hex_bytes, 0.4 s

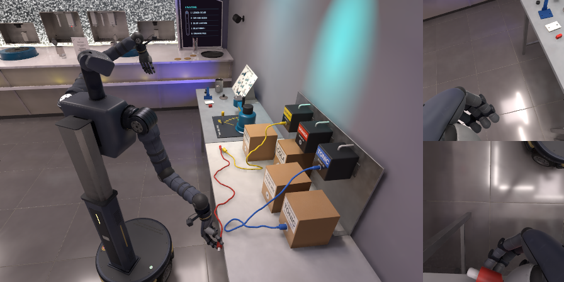R 35 1010 650, 72 50 -48, -47 86 20, 23, tips 15 27 125, 24 66 126, 6 66 126, -10 40 66, -21 39 59. L -388 503 1584, 39 88 -28, 29 -41 -86, 44, tips 15 -17 124, 21 -76 126, 4 -77 125, -12 -77 121, -28 -79 109. Base. Camera 1015, 0 56 83, 100 0 0

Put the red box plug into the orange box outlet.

800800800800800800EF780C8BB7C67F77AD7EC8017AA7D68017FF7D78057F77EF8008008008008008008B4800800800800800800800800800800800800800800800800800800
